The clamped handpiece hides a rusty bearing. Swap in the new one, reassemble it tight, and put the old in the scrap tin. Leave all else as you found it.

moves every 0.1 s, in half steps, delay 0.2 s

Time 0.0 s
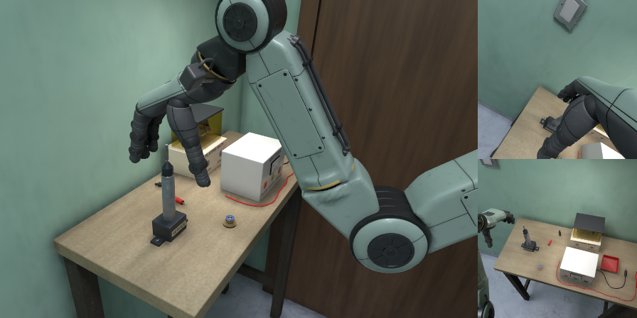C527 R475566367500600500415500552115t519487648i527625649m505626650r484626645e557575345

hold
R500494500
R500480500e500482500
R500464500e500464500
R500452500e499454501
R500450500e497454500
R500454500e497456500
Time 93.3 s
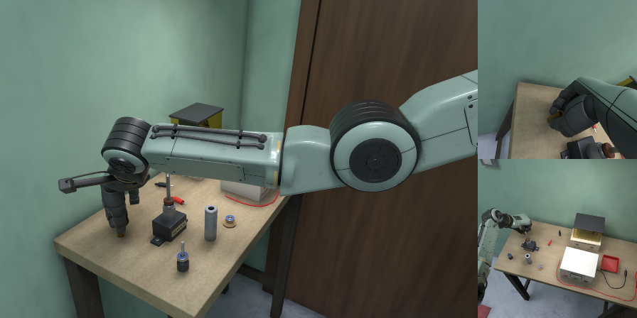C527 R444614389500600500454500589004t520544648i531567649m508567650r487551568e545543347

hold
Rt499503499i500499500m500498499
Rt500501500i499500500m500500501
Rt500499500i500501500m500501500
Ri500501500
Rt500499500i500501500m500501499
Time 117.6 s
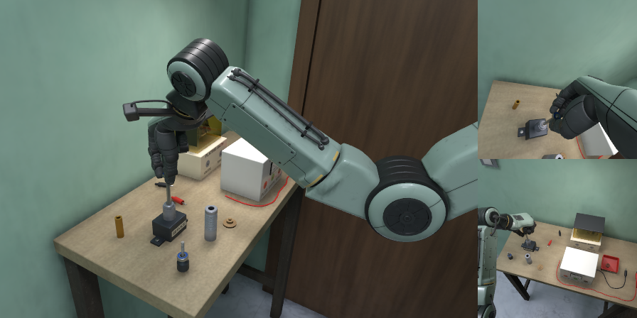C527 R469585394500600500454500589011t519541648i531570650m508573649r487552567e562564349

Rt501513496i498494498m499494498
Rt500505499i499498499m500498499
Rt500499500i500501500m500501500
hold
Rt500499500
Ri500501500m500501500
Rt500498500i500502500m500502500
Rt501498500
Rm500502500
Rt501500500m500501500
Ri500502500m500499500r500498504
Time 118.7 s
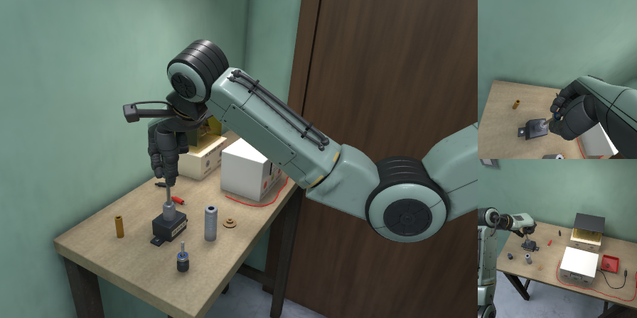C527 R469586394500600500454500589018t519537648i531573650m508576650r487552567e562564349

Rr500497507
R500496500t500499500m500499500r500497509
R500478500t500499500i499501500r500498507
R500460500r500499505
R496456499
R487464499r500500502
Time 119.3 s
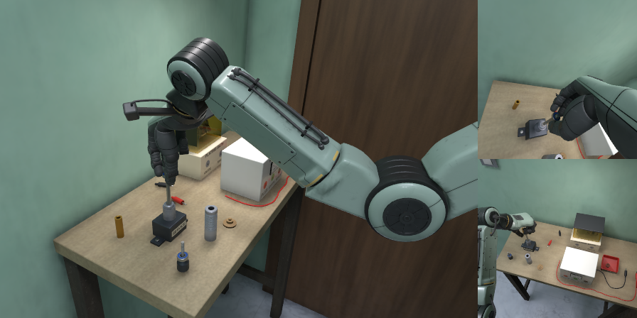C527 R469584394500600500454500589020t519537648i531575650m508576650r487549576e562563349

R463486497
R441514494r500500501
R431544490r500500501
R431566487
R441580486501498501500
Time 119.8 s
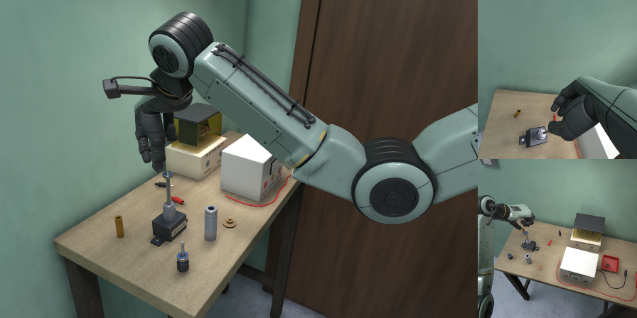C527 R463577394500600500454500589020t519536648i530576650m508576650r487548579e555556349

R453584484
R463576486
R472564489
R483544491
R492524494
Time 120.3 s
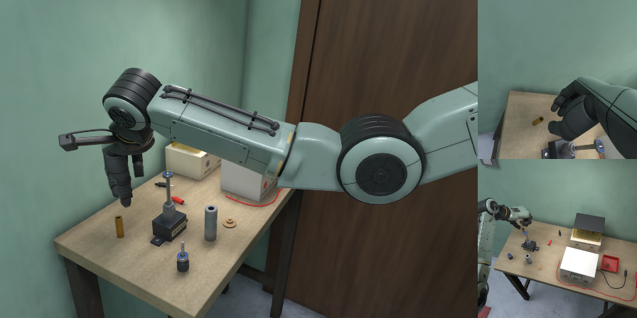C527 R446598390501600500454500589020t519536648i530576650m508576650r487548580e547547348

R497510497
R500504500
hold
hold
hold
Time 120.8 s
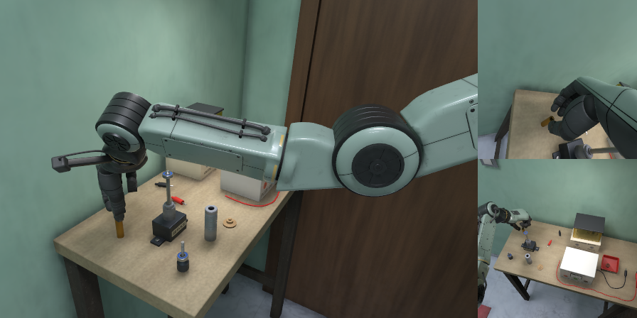C527 R443605388500600500454500589020t519536648i530576650m508576650r487548580e546545347

R499520501
R500542503
R501554501
R500556500
R500540500
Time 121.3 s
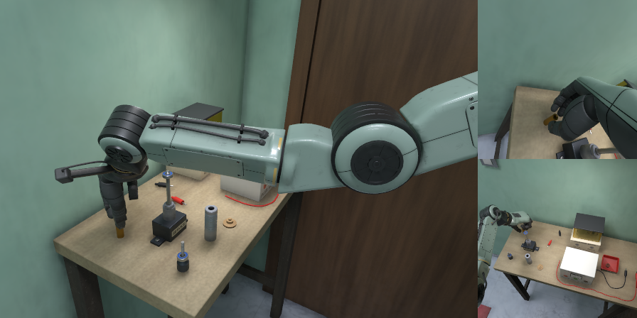C527 R443609389500600500454500589020t519536648i530576650m508576650r487548580e545544347

R500522500
hold
hold
R500500500
hold
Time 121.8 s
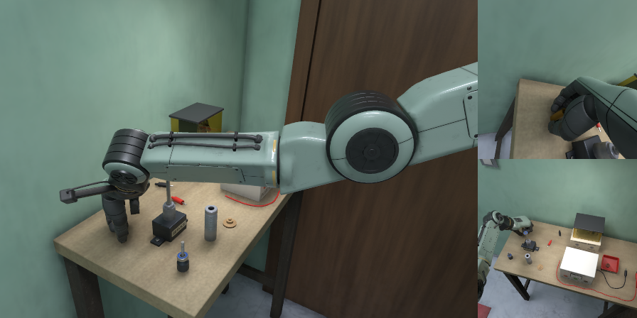C527 R443619389500600500454500589020t519536648i530576650m508576650r487548580e543540348

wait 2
Rt500503500i500497500m500497500
Rt500504500i500495500m500495500
Rt500504500m500495500
Rt500504500i500495500m500495500
Rt500504500i500495500m500495500
Rt500504500i500495500m500495500
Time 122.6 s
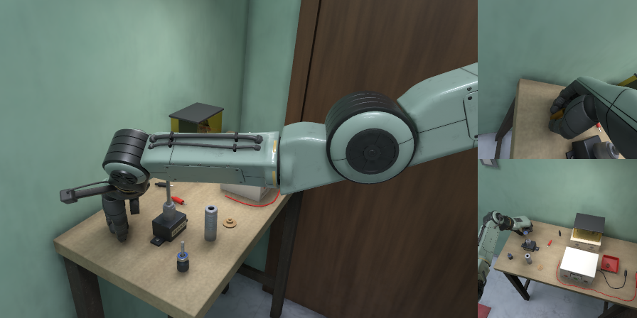C527 R443619389500600500454500589012t520540648i530571650m508571650r487548580e543541348

Rt500504500i500495500m500495500
Rt500502499i500499499m500499499
Rt500506498i499497499m500498499r500500498
Rt501511496i499496498m499496497r500500496
Rt501512496i499495498
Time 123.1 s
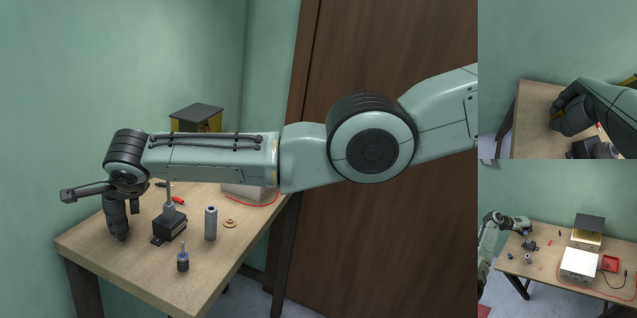C527 R443619389500600500454500589006t520542649i531567650m508567650r487548580e543541348

Ri499494498m499494498r500500496
Rt501510497m500495498r500500497
Rr500500497
Rr500501497
R500490500
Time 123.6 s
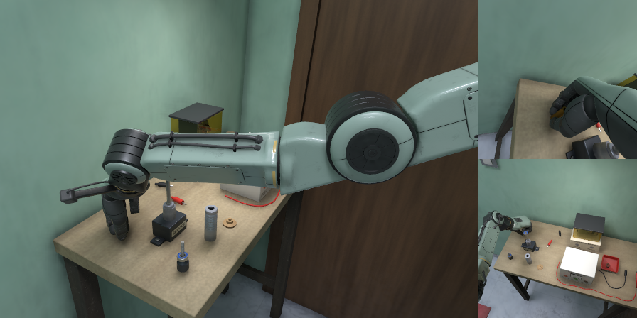C527 R443619389500600500454500589003t520544648i531567650m508566650r487548574e543541348

R500472500r500501497
R500454500
R503444500r500501497
R508436503
R517428506
